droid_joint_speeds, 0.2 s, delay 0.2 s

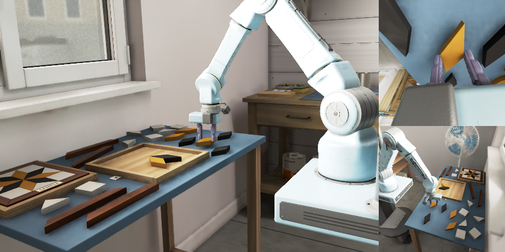R joints 20 36 14 113 -25 37 -103, 522 -79 813, 0 0 -100, 99 13 1, 38. Torso joints 442. Camera -136 1040 1146, 54 -81 -22, -84 -55 -4

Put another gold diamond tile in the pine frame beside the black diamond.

[-0.27, -0.07, 0.00, -0.06, 0.03, 0.14, 0.27, 0.53, 0.000]
